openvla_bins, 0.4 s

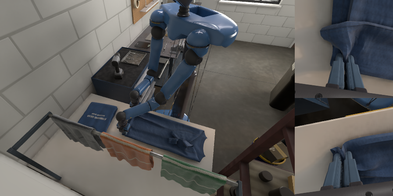R -101 127 1331, 2 68 73, 93 25 -26, 8. L -184 285 1190, 1 68 73, 93 26 -25, 8. Base. Camera 1902, -2 -68 -74

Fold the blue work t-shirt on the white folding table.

128 120 119 128 128 128 20 128 120 119 128 128 128 12 128 128 128
